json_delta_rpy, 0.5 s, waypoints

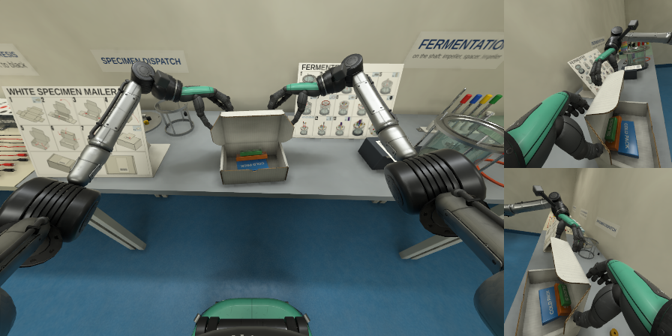R 641 -96 1004, -20 43 -88, 55 79 27, 69, tips 14 4 124, 21 88 126, 4 89 125, -13 89 121, -27 91 109. L 623 99 1006, -11 -47 -87, -65 70 -29, 69, tips 15 -5 124, 21 -88 125, 4 -88 125, -12 -89 121, -27 -90 109. Base. Head 0 40. Camera 139 0 1296, 68 0 -73, 0 -100 0

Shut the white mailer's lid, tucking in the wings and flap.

{"right": {"position": {"x": -28.5, "y": 26.5, "z": -11.3}, "rotation": {"roll": 1.9, "pitch": -6.9, "yaw": 0.8}, "grip": 0.71, "thumb": {"thumb_x": 1.1, "thumb_y": 1.8, "thumb_z": 0.8}, "index": {"index_x": 0.5, "index_y": -0.7, "index_z": -0.1}, "middle": {"middle_x": 0.0, "middle_y": 0.6, "middle_z": -0.1}, "little": {"little_x": -0.3, "little_y": 0.3, "little_z": -0.2}}, "left": {"position": {"x": -25.1, "y": -25.9, "z": -11.9}, "rotation": {"roll": -0.4, "pitch": -7.7, "yaw": -0.3}, "grip": 0.71, "thumb": {"thumb_x": 0.5, "thumb_y": -0.6, "thumb_z": 0.1}, "index": {"index_x": 0.0, "index_y": 0.6, "index_z": 0.1}, "middle": {"middle_x": 0.0, "middle_y": -0.5, "middle_z": 0.0}, "ring": {"ring_x": 0.0, "ring_y": 0.0, "ring_z": 0.3}, "little": {"little_x": 0.0, "little_y": -0.1, "little_z": -0.1}}}
